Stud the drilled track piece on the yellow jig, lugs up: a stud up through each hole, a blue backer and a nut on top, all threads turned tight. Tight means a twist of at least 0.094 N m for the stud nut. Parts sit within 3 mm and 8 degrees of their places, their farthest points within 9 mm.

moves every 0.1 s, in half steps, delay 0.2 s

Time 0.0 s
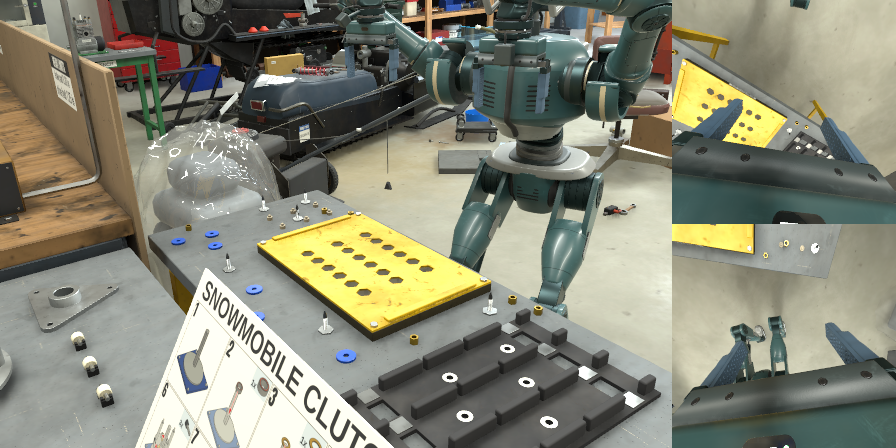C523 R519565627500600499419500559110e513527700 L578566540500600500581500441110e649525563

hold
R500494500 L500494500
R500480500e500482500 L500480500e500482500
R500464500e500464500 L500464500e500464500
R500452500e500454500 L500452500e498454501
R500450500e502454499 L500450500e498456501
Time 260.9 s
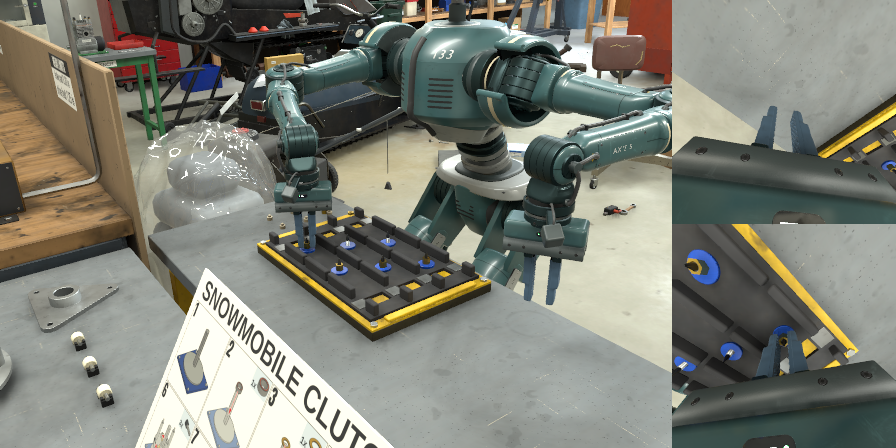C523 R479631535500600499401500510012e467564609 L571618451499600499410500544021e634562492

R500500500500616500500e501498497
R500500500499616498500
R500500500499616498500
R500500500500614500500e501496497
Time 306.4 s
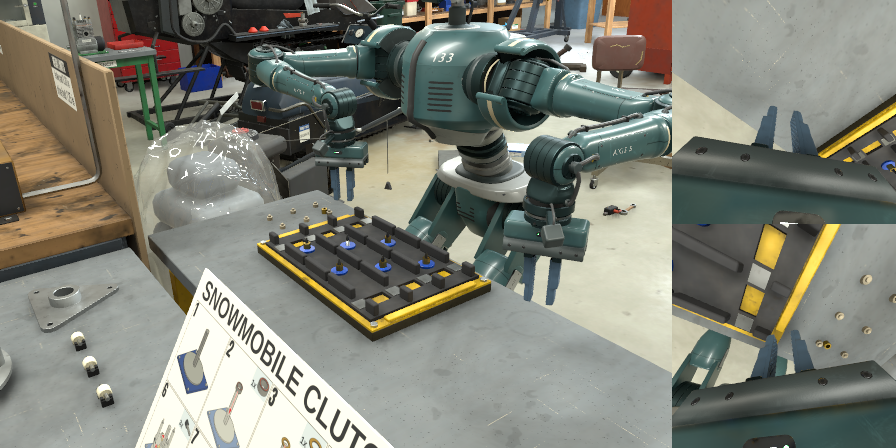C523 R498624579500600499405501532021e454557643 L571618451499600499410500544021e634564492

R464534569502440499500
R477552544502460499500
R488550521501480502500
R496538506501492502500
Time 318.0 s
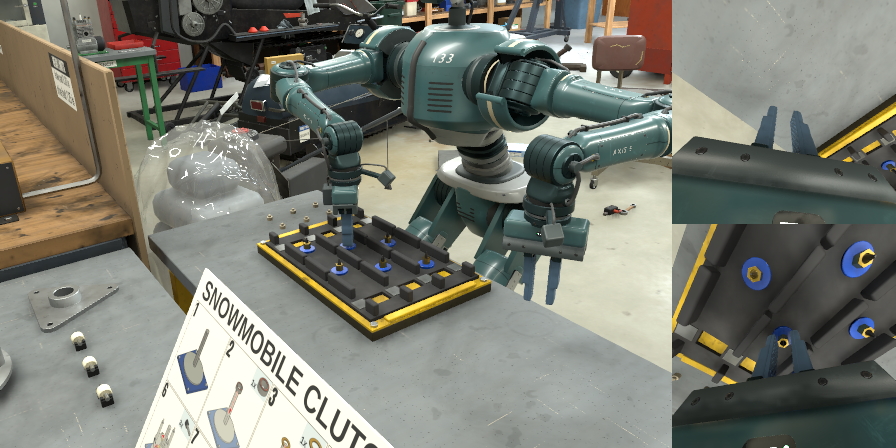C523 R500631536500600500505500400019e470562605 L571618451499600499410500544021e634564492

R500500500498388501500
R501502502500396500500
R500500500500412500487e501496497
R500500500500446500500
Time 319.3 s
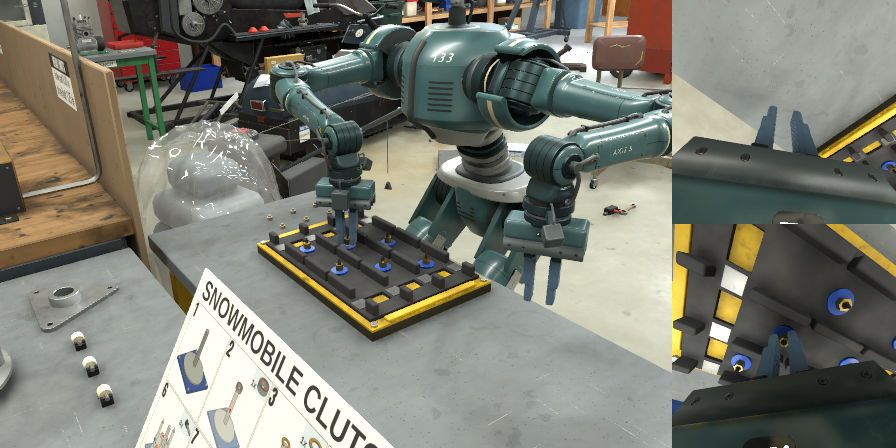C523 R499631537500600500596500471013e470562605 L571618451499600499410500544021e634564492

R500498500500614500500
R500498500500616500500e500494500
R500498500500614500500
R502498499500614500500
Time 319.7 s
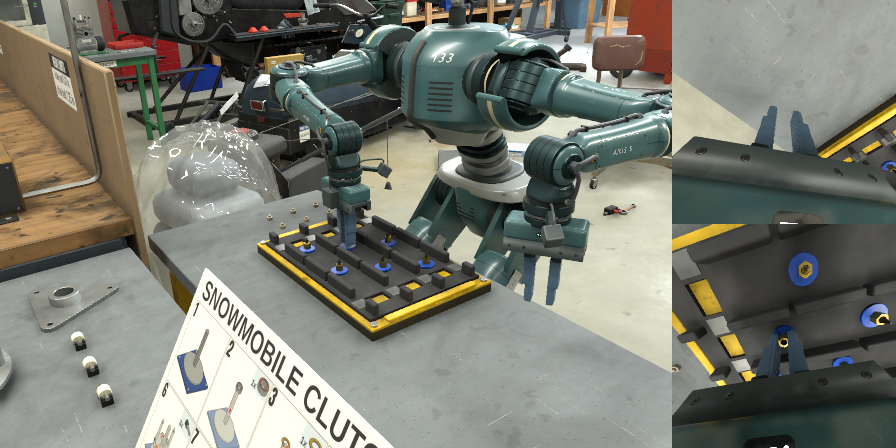C523 R499631537500600500543500410012e470563605 L571618451499600499410500544021e634564492

R502498499500614500500e499496503
R502498499499616498500
R502498499499616498500e501494497
R500498500500614500500
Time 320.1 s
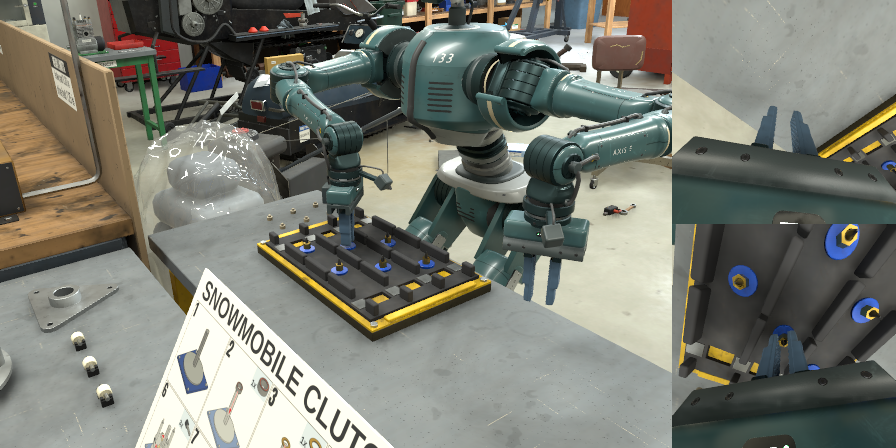C523 R499631537500600500462500407012e470562605 L571618451499600499410500544021e634564492

R500498500500614500500
R500498500500616500500e500496500
R502498499500616500500
R499498498500614500500
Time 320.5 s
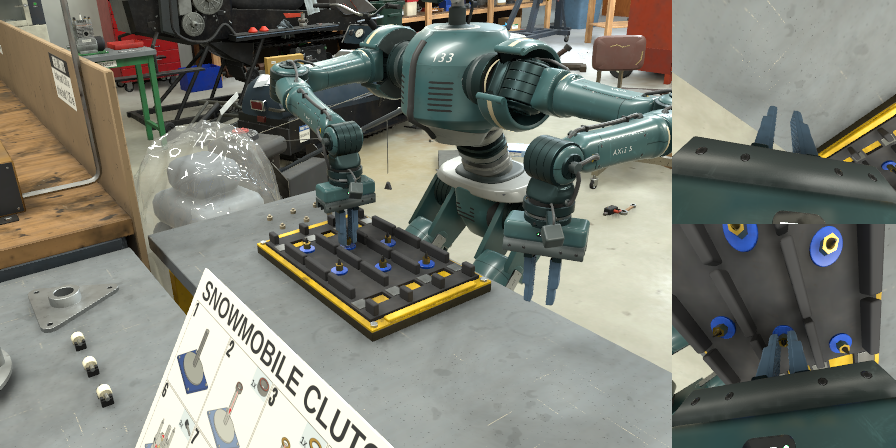C523 R499631537500600500406500466012e470562605 L571618451499600499410500544021e634564492

R499498498497614499500e498498501
R499498498498614501500
R499498498500614500500
R499498498500616500500e500494500
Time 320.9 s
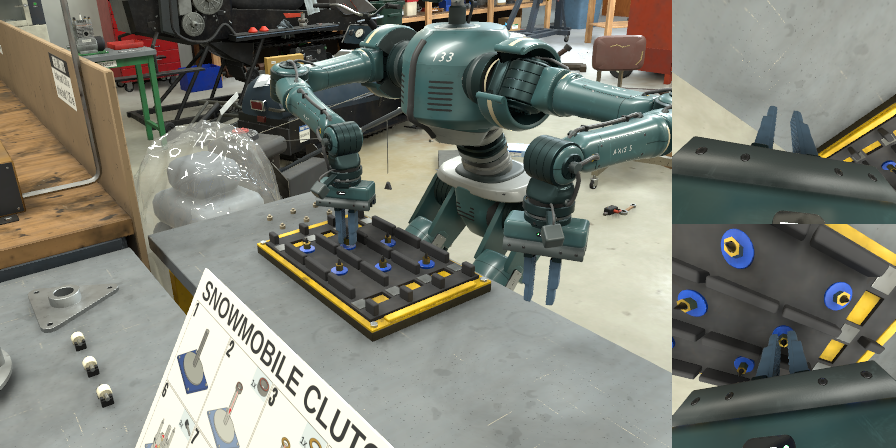C523 R499631537500600500407500537012e470562605 L571618451499600499410500544021e634564492

R500498500498616501500
R500498500498616501500
R500498500498614501500e498496501
R500500500500612500500
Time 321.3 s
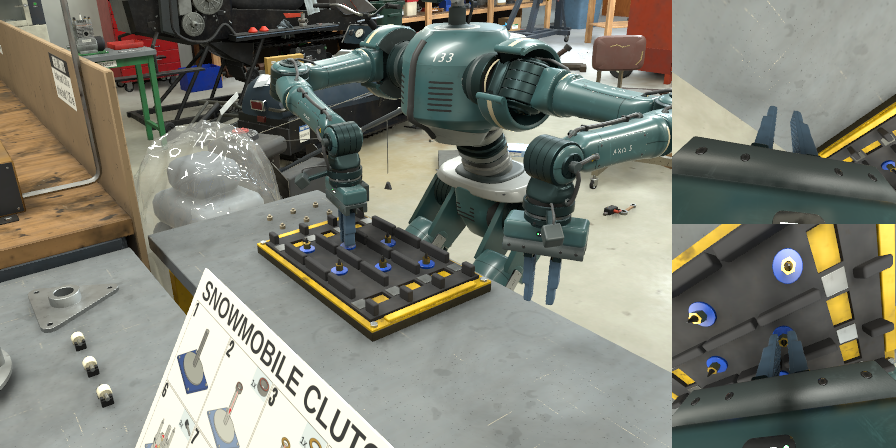C523 R499631537500600500475500597012e471561604 L571618451499600499410500544021e634564492

R500498500500606500500e501494497
R500498500500590500510
R500498500500552500507
R500500500500512500500
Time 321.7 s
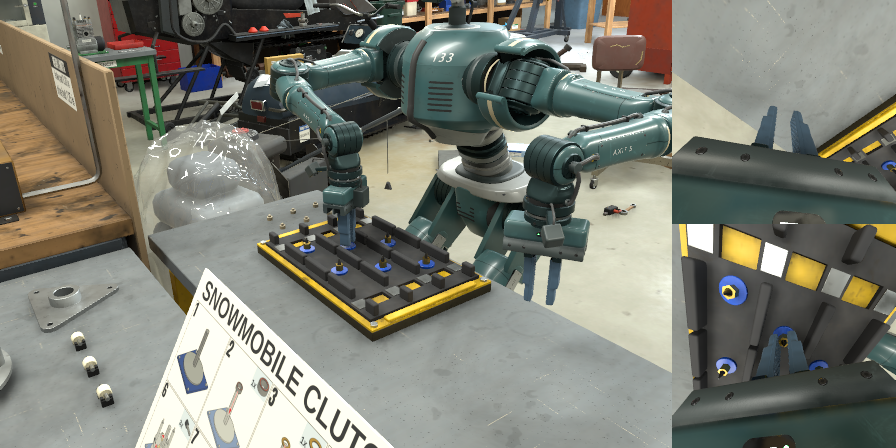C523 R499631537500600500553500585012e471561604 L571618451499600499410500544021e634564492

R500502500500468500500
R500500500500432500500e499500498
R500500500500404500500
R500500500500390500500e498498501
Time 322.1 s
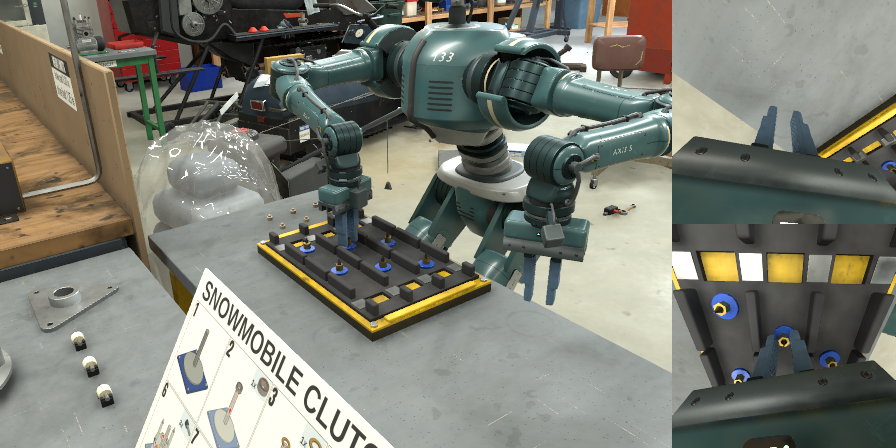C523 R499631537500600500564500577019e471561604 L571618451499600499410500544021e634564492

R500500500500386500500
R500500500500386500500
R500500500500386500500e498500501
R500500500500386500500
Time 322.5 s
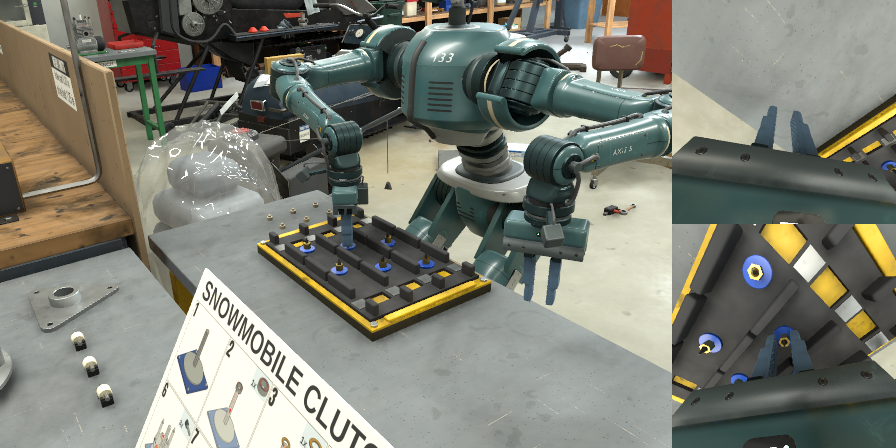C523 R499631537500600500494500600019e471561604 L571618451499600499410500544021e634564492

R500500500500386500500
R500500500500384500500
R500500500500384500500e500498500
R500500500500386500500
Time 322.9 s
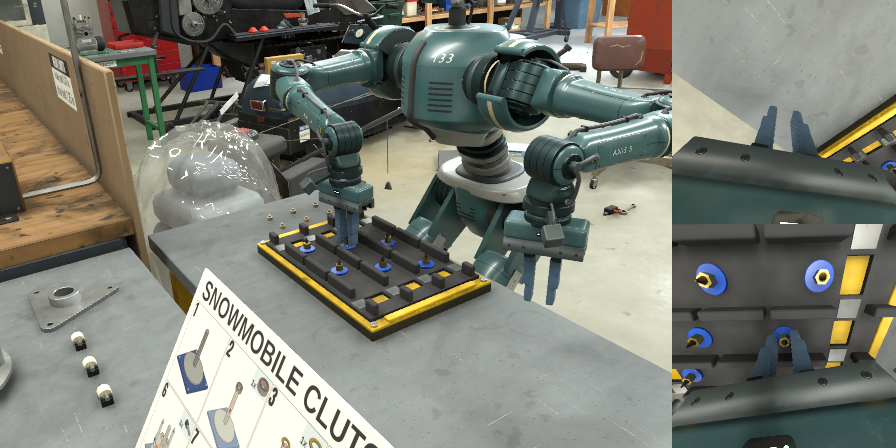C523 R499631537500600500423500563019e470562605 L571618451499600499410500544021e634564492

R500500500500386500500
R500500500500386500500e500502500
R498500501500384500500
R500500500500384500500
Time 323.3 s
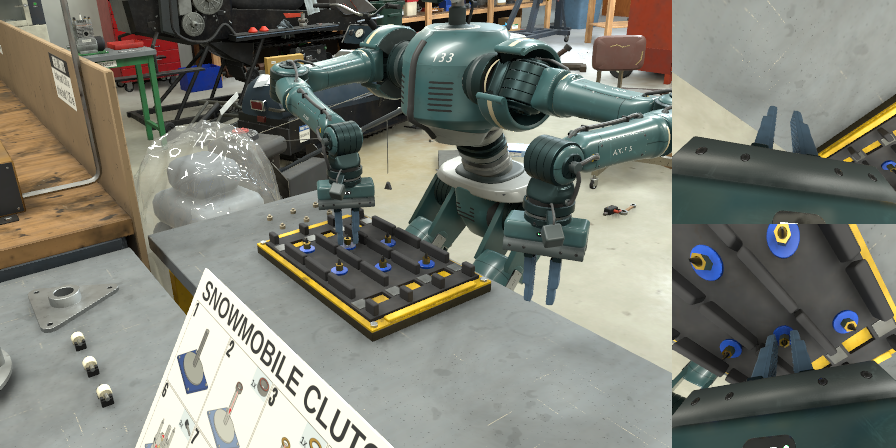C523 R500631537500600500401500485019e470562605 L571618451499600499410500544021e634564492

R500500500500386500500e500498500
R500500500498386501500
R500500500498384501500
R500500500500384500500e500500500
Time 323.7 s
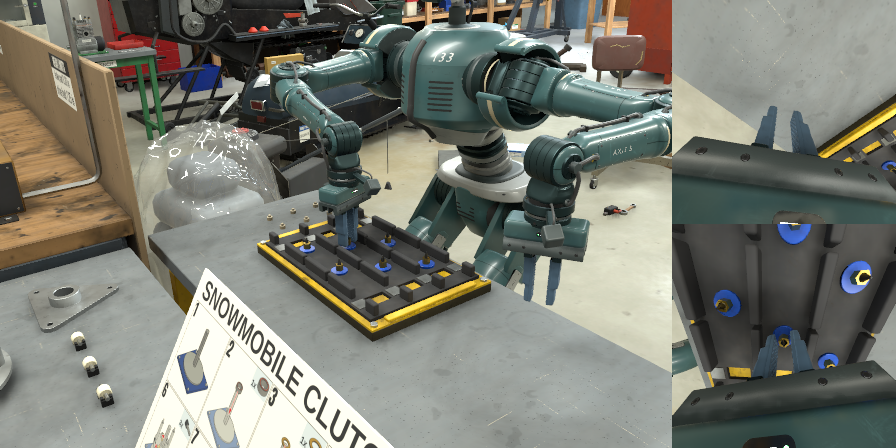C523 R499631537501600500444500417019e470562605 L571618451499600499410500544021e634564492

R500500500501384502500
R500500500501386502500
R500500500500386500500e500500500
R500500500499388498500
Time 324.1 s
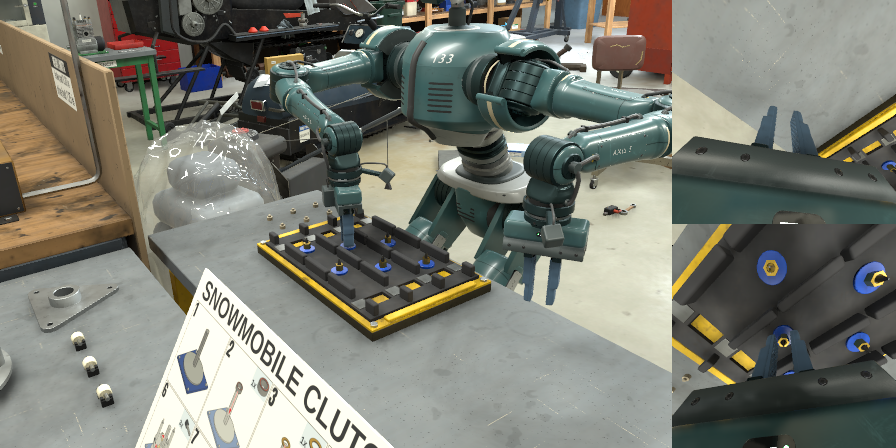C523 R499631537500600500525500403019e470562605 L571618451499600499410500544021e634564492

R500500500500396500500
R500500500500412500487
R499500498500446500500
R500500500500480500500
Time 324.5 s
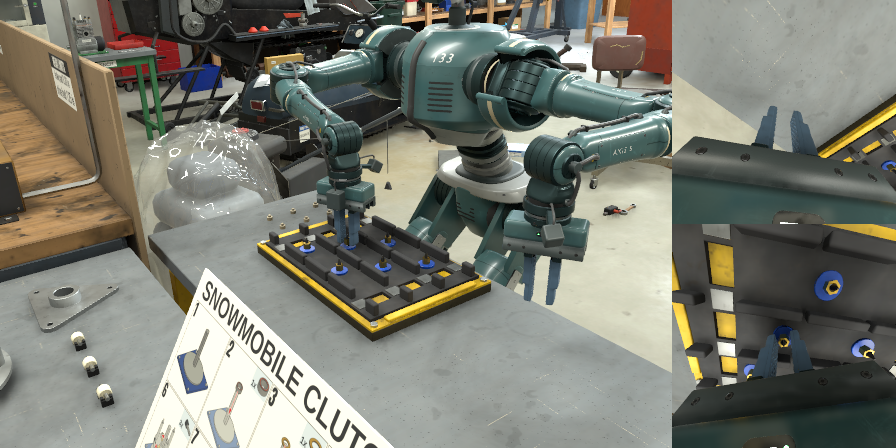C523 R499631537500600500582500443019e470563605 L571618451499600499410500544021e634564492

hold
hold
hold
hold
R500500500500536500500e500492500
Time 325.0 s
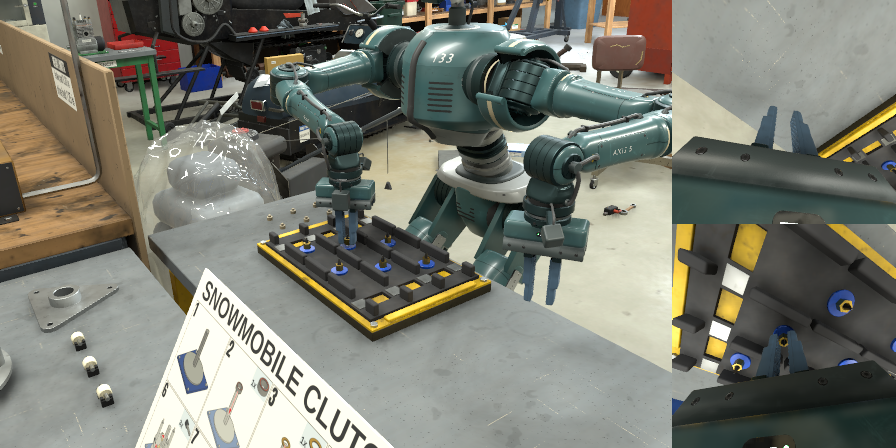C523 R499631537500600500596500473012e470563605 L571618451499600499410500544021e634564492

R500500500500572500500
R500500500500598500500
R500500500500608500500e500498500
R500500500500614500500
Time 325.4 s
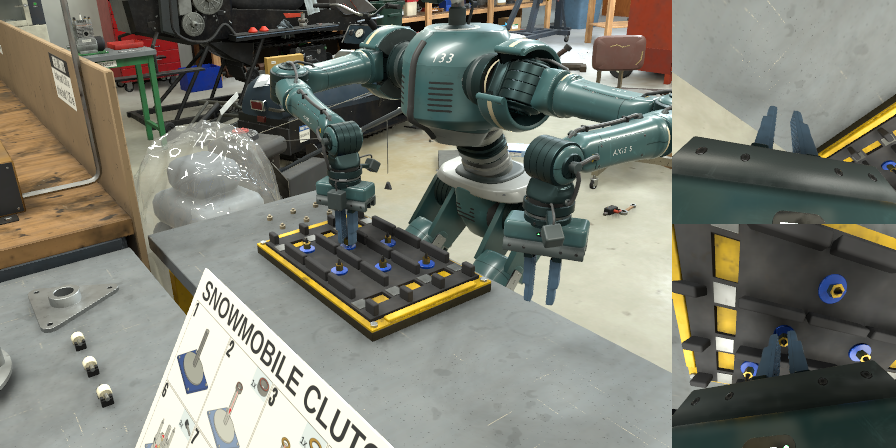C523 R499631537500600500582500442012e470563605 L571618451499600499410500544021e634564492

R500500500500614500500
R502500499500614500500e499498503
R502500499500616500500
R502500499500616500500e500496500
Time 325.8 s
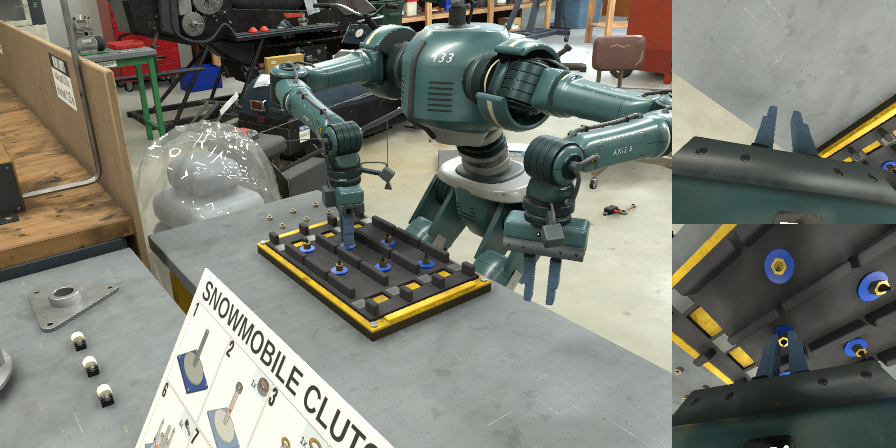C523 R499631537500600500513500401012e470563605 L571618451499600499410500544021e634564492

R502500499500614500500
R502500499500614500500
R502500499499614498500e500494500
R502500499499614498500
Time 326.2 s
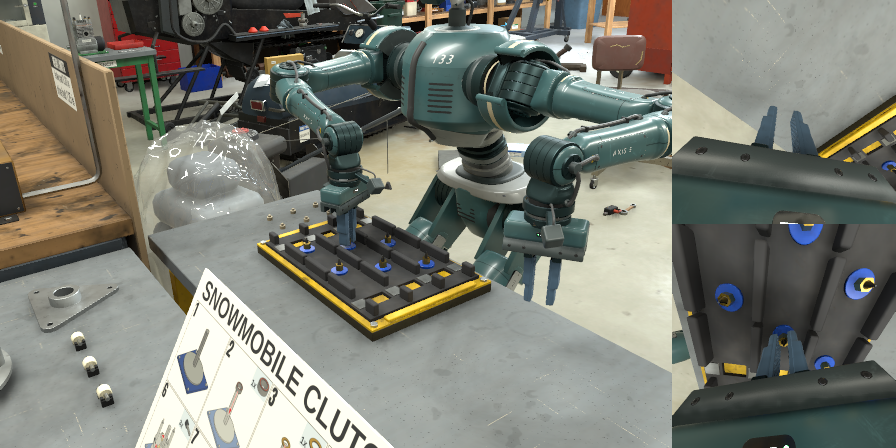C523 R499631537500600500435500424012e470562605 L571618451499600499410500544021e634565492

R502500499500614500500
R501500497500616500500
R499500498500614500500e500496500
R499500498497614499500
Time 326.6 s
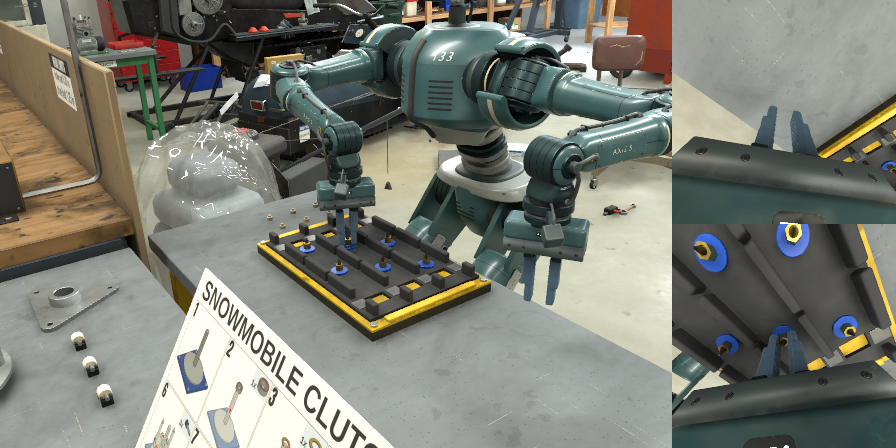C523 R499631537500600500400500496012e470562605 L571618451499600499410500544021e634563492

R499500498498614501500
R499500498500616500500e500496500
R499500498500616500500
R499500498498614501500
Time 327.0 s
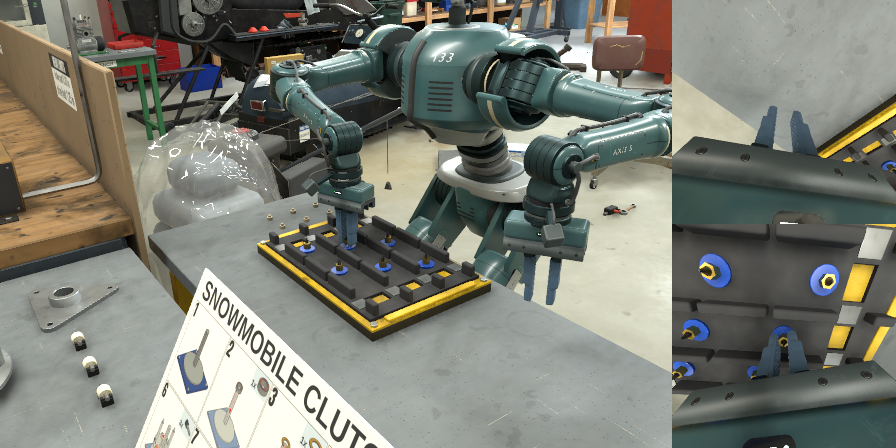C523 R499631537500600500423500564012e470562605 L571618451499600499410500544021e635564492

R500500500498614501500e498494501
R500500500500616500500
R500500500500614500500
R500500500500604500500e499498498
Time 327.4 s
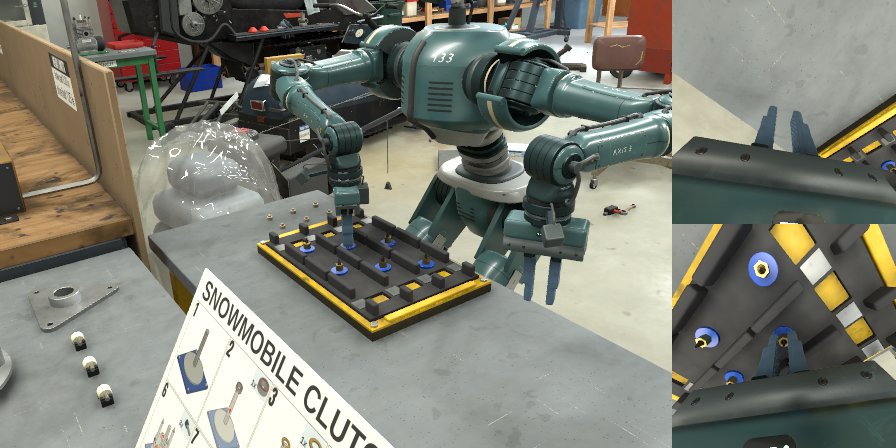C523 R499631537500600500506500600012e471561604 L571618451499600499410500544021e634564492

R500500500500588500510
R500500500500554500507
R500500500498514501500
R500500500498466501500
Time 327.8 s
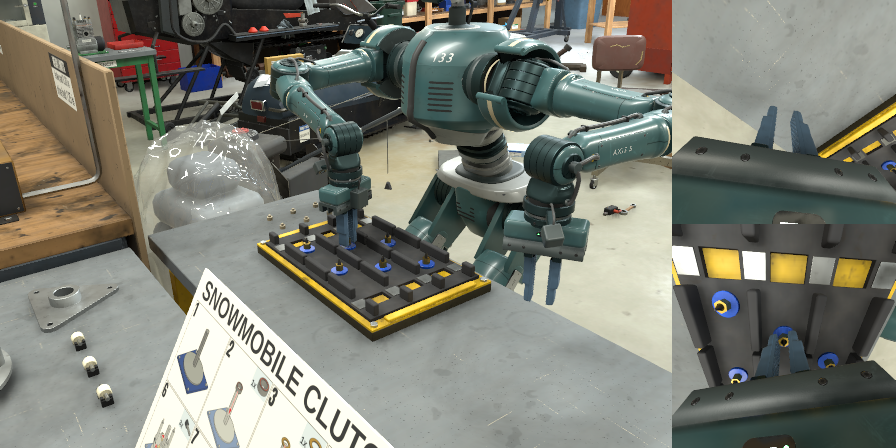C523 R499631537500600500565500576014e471561604 L571618451499600499410500544021e634564492

R500500500500430500500e498498501
R500500500502406499500
R500500500500392500500
R500502500500386500500e501502497
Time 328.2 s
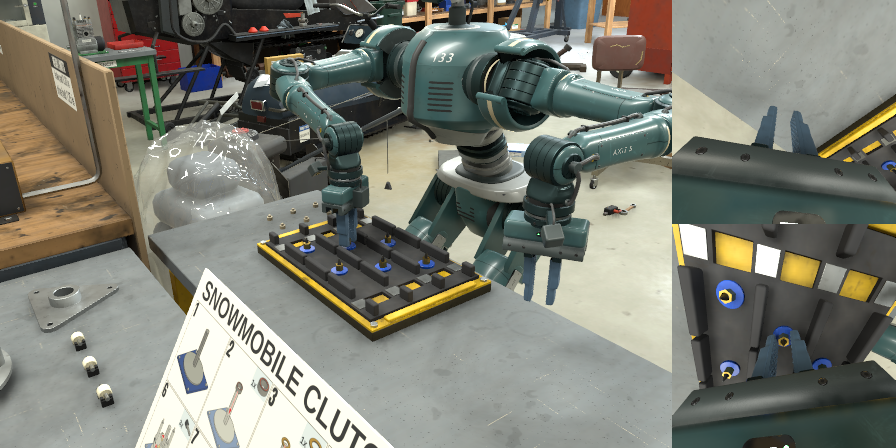C523 R499631537500600500544500590019e470561604 L571618451499600499410500544021e634564492

R500500500500384500500
R500500500500384500500
R500500500500386500500e500500500
R500500500500386500500
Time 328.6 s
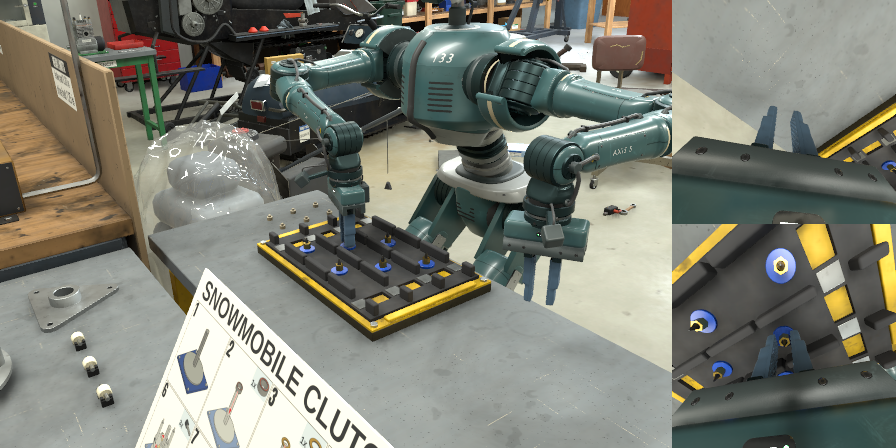C523 R499631537500600500464500593019e471561604 L571618451499600499410500544021e634564492

R500500500500386500500
R500502500500386500500
R499500498500386500500e500496500
R498498501500384500500
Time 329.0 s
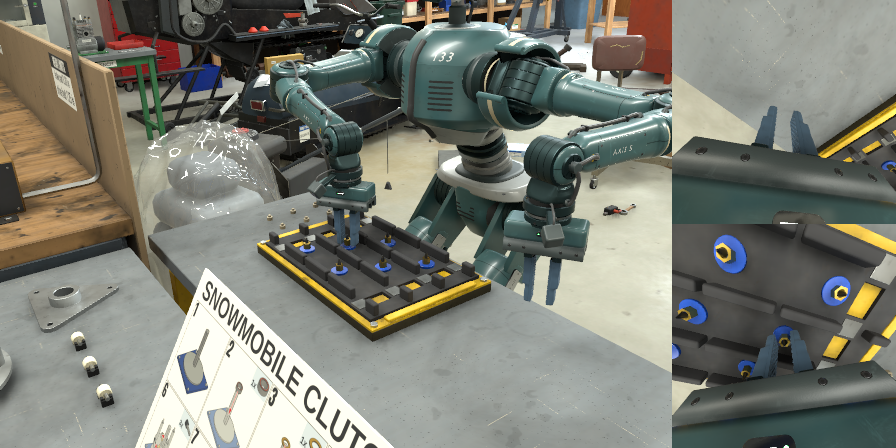C523 R500632537500600500407500536019e470562605 L571618451499600499410500544021e634564492

R500498500501384502500
R500500500500386500500
R500502500500384500500e500502500
R500500500500384500500
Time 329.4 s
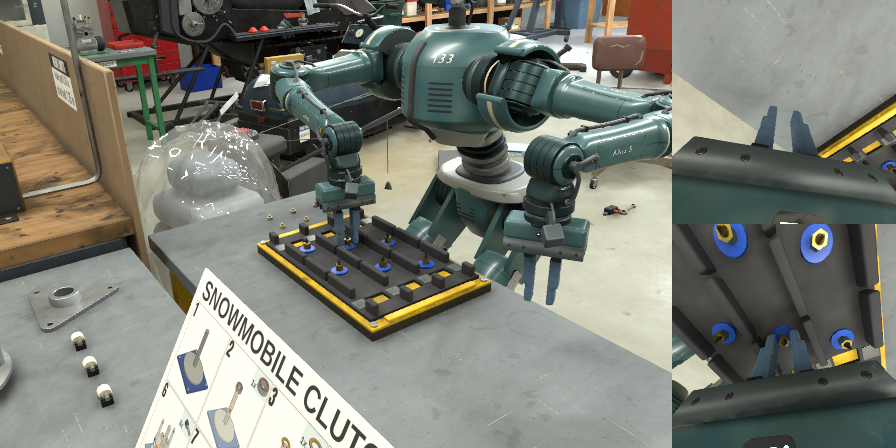C523 R499631537500600500406500465019e470562605 L571618451499600499410500544021e634564492

R500500500500384500500
R500500500500386500500e500498500
R500500500498386501500
R500500500498386501500
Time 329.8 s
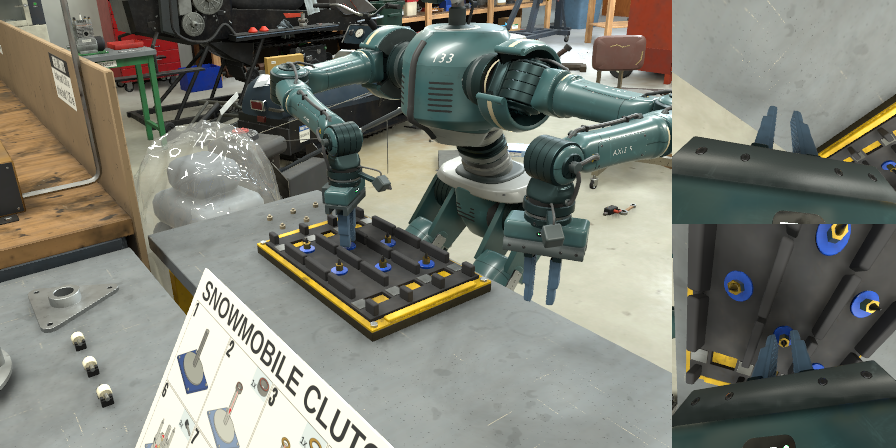C523 R499631537500600500474500404019e470563605 L571618451499600499410500544021e634564492

R500500500500386500500e500498500
R500500500500386500500
R500500500500388500500
R500500500500396500500
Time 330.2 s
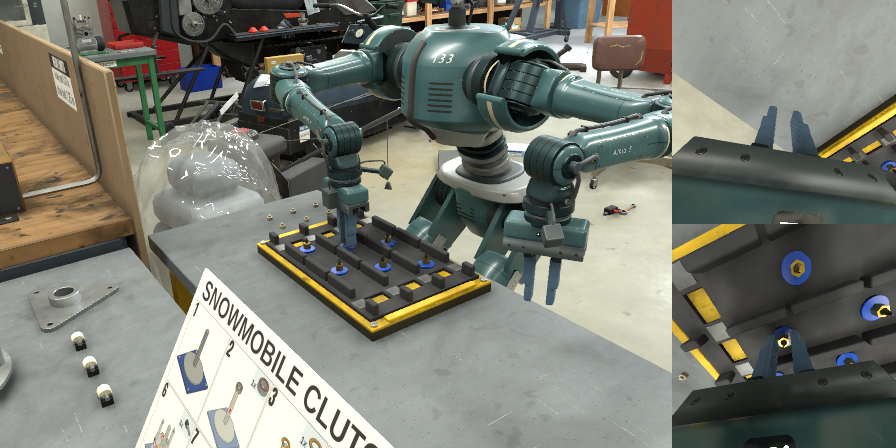C523 R499631537500600500544499410019e470563605 L571618451499600499410500544021e634564492

R499500498500412500487e499496503
R500500500500446500500
R500500500500478500500
hold
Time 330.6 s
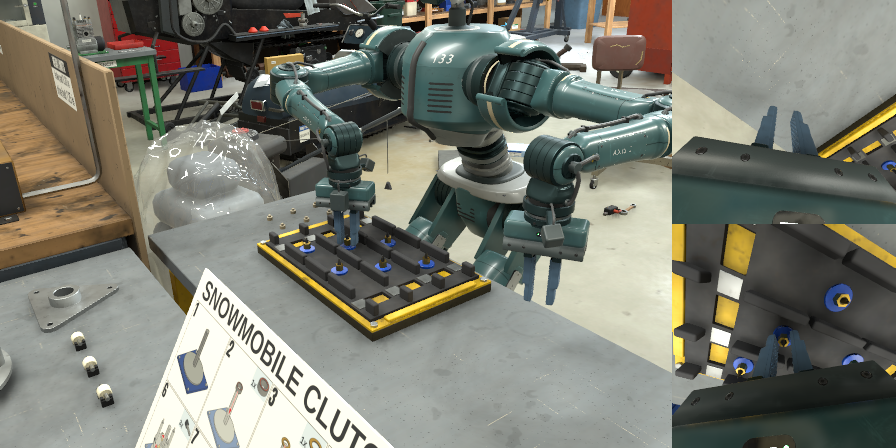C523 R499631537500600500595500469014e470563605 L571618451499600499410500544021e634564492

hold
hold
hold
R500500500500536500500
R500500500500574500500
